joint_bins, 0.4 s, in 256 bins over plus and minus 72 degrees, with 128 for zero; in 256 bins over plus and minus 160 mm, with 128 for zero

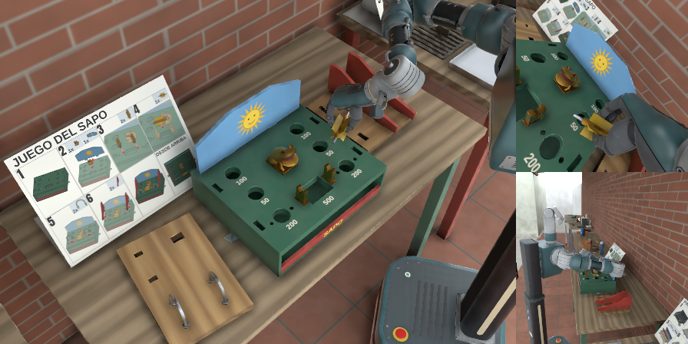R joints 76 38 -87 138 38 -106 102, 420 -51 180, 6 -2 -100, 98 -18 6, 12, tips 15 32 124, 24 60 125, 6 58 125, -10 43 56, -22 42 51. Torso joints 684. Base. Camera 348 923 1152, 18 -61 -77, -96 -27 -1

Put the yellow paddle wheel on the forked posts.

149 89 117 102 155 115 167 0 128 128 128 128 128 128 128 128 128 128 128 128 128 128 128 130 128 128 128
